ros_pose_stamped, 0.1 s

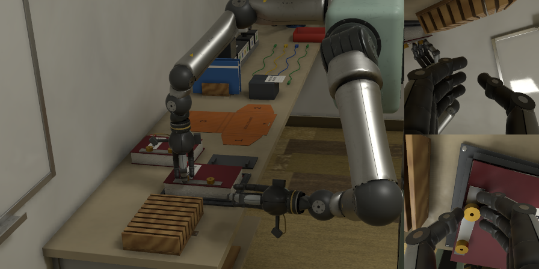R 573 -24 77, 0 1 -100, 30 -95 -1, 20, tips 0 -20 144, 23 16 146, 0 19 146, -23 17 146. L 357 200 138, 98 -18 -7, 19 91 37, 15, tips 0 18 144, 23 -15 146, 0 -15 146, -23 -15 146. Base. Camera -30 1720 956, 27 -89 -38, -96 -27 -6
right_pose: {position: {x: 0.5728, y: -0.0241, z: 0.0769}, orientation: {x: -0.988, y: -0.152, z: 0.001, w: 0.007}}
right_gripper: {position: 0.0205}
right_thumb: {thumb_x: 0.0000, thumb_y: -0.0196, thumb_z: 0.1440}
right_index: {index_x: 0.0230, index_y: 0.0155, index_z: 0.1458}
right_middle: {middle_x: 0.0000, middle_y: 0.0186, middle_z: 0.1463}
right_ring: {ring_x: -0.0230, ring_y: 0.0173, ring_z: 0.1460}
left_pose: {position: {x: 0.3567, y: 0.1998, z: 0.1382}, orientation: {x: 0.202, y: 0.702, z: 0.066, w: 0.679}}
left_gripper: {position: 0.0150}
left_thumb: {thumb_x: 0.0000, thumb_y: 0.0175, thumb_z: 0.1444}
left_index: {index_x: 0.0230, index_y: -0.0150, index_z: 0.1460}
left_middle: {middle_x: 0.0000, middle_y: -0.0152, middle_z: 0.1463}
left_ring: {ring_x: -0.0230, ring_y: -0.0153, ring_z: 0.1463}
base: {forward: 0.0000, left: 0.0000, turn_left: 0.000}

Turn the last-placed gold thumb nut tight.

right_pose: {position: {x: 0.5728, y: -0.0247, z: 0.0765}, orientation: {x: -0.994, y: 0.109, z: 0.002, w: 0.005}}
right_gripper: {position: 0.0027}
right_thumb: {thumb_x: 0.0000, thumb_y: 0.0021, thumb_z: 0.1340}
right_index: {index_x: 0.0230, index_y: 0.0054, index_z: 0.1424}
right_middle: {middle_x: 0.0000, middle_y: 0.0056, middle_z: 0.1419}
right_ring: {ring_x: -0.0230, ring_y: 0.0065, ring_z: 0.1419}
left_pose: {position: {x: 0.3565, y: 0.2002, z: 0.1382}, orientation: {x: 0.202, y: 0.702, z: 0.066, w: 0.679}}
left_gripper: {position: 0.0149}
left_thumb: {thumb_x: 0.0000, thumb_y: 0.0176, thumb_z: 0.1442}
left_index: {index_x: 0.0230, index_y: -0.0158, index_z: 0.1461}
left_middle: {middle_x: 0.0000, middle_y: -0.0151, middle_z: 0.1462}
left_ring: {ring_x: -0.0230, ring_y: -0.0155, ring_z: 0.1459}
base: {forward: 0.0001, left: -0.0001, turn_left: 0.000}
